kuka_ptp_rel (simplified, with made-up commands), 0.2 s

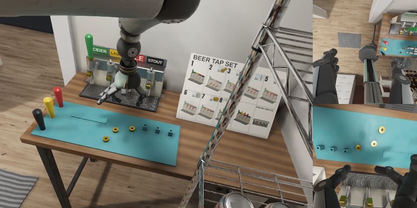R joints 88 59 -119 95 -60 -4 24, 480 -398 128, -1 -1 -100, -20 98 -1, 55, tips 0 -44 142, 23 102 129, 0 29 131, -23 101 131. L joints 143 19 -128 93 -72 48 -115, 537 144 543, 0 0 -100, 0 -100 0, 126, tips 0 76 145, 23 -74 147, 0 -74 147, -23 -74 147. Torso joints 899. Base. Camera -111 -552 671, 75 5 -66, 17 -98 12

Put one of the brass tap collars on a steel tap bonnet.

R: PTP_REL {A1 0.32, A2 0.08, A3 -3.78, A4 3.20, A5 3.18, A6 -1.49, A7 -2.30}
R: GRIP(43.2)
R: SET_thumb({thumb_x 0.0, thumb_y 7.1, thumb_z -8.9})
R: SET_middle({middle_x 0.0, middle_y 0.2, middle_z -0.8})
L: PTP_REL {A1 0.27, A2 -0.18, A3 -0.08, A4 -0.31, A5 -0.23, A6 0.39, A7 -0.32}
SET_torso({t1 -2.9})
